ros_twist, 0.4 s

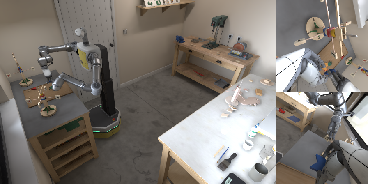R 519 -8 1099, -7 -7 -100, 17 98 -8, 31, tips 14 19 124, 16 82 125, 7 49 68, -11 46 60. L 538 133 1149, -12 -99 0, -19 2 98, 23, tips 15 -31 134, 25 -70 135, 7 -71 135, -10 -43 71. Base. Camera 797 1778 2081, -53 -61 -59, -76 65 0

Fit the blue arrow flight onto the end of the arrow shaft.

right_twist: {linear: {x: 0.052, y: 0.186, z: 0.098}, angular: {x: 0.27, y: 0.01, z: -0.56}}
right_gripper: {position: 0.016}
right_thumb: {thumb_x: 0.000, thumb_y: 0.000, thumb_z: 0.000}
right_index: {index_x: 0.000, index_y: 0.000, index_z: 0.000}
right_middle: {middle_x: 0.000, middle_y: 0.000, middle_z: 0.000}
right_ring: {ring_x: 0.000, ring_y: 0.000, ring_z: 0.000}
left_twist: {linear: {x: 0.000, y: 0.001, z: 0.000}, angular: {x: 0.00, y: 0.00, z: 0.00}}
left_gripper: {position: 0.023}
left_thumb: {thumb_x: 0.000, thumb_y: 0.000, thumb_z: 0.000}
left_index: {index_x: 0.000, index_y: 0.000, index_z: 0.000}
left_middle: {middle_x: 0.000, middle_y: 0.000, middle_z: 0.000}
left_ring: {ring_x: 0.000, ring_y: 0.000, ring_z: 0.000}
cmd_vel: {linear: {x: 0.000, y: 0.000}, angular: {z: 0.000}}
